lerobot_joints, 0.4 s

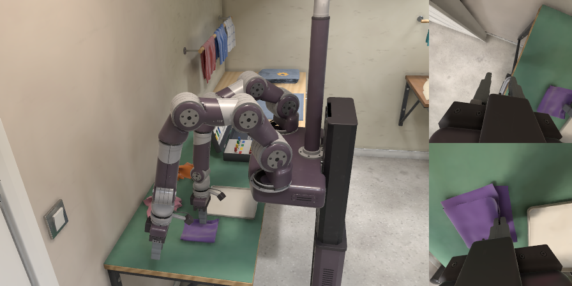R joints -33 54 43 76 41 6 -9, 356 24 23, 0 9 -100, 2 -100 -9, 2. L joints 25 31 37 99 81 0 -96, 411 355 157, 20 10 -98, 19 -98 -6, 40. Torso joints 897. Base. Camera -45 1204 1040, 24 -85 -47, -97 -24 -6
{"right_j1.pos": -33.1, "right_j2.pos": 53.9, "right_j3.pos": 42.9, "right_j4.pos": 75.7, "right_j5.pos": 41.4, "right_j6.pos": 6.4, "right_j7.pos": -9.4, "right_grip.pos": 2, "left_j1.pos": 24.9, "left_j2.pos": 31.0, "left_j3.pos": 37.2, "left_j4.pos": 98.9, "left_j5.pos": 81.4, "left_j6.pos": -0.5, "left_j7.pos": -95.9, "left_grip.pos": 42, "t1.pos": 897.1, "forward.pos": 0.0, "left.pos": 0.0, "turn_left.pos": 0.0}

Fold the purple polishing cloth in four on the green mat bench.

{"right_j1.pos": -25.6, "right_j2.pos": 35.6, "right_j3.pos": 82.6, "right_j4.pos": 47.0, "right_j5.pos": 63.3, "right_j6.pos": 16.6, "right_j7.pos": -35.7, "right_grip.pos": 0, "left_j1.pos": 24.9, "left_j2.pos": 31.2, "left_j3.pos": 37.1, "left_j4.pos": 98.9, "left_j5.pos": 81.4, "left_j6.pos": -0.5, "left_j7.pos": -95.9, "left_grip.pos": 42, "t1.pos": 897.0, "forward.pos": 0.0, "left.pos": -0.1, "turn_left.pos": 0.0}
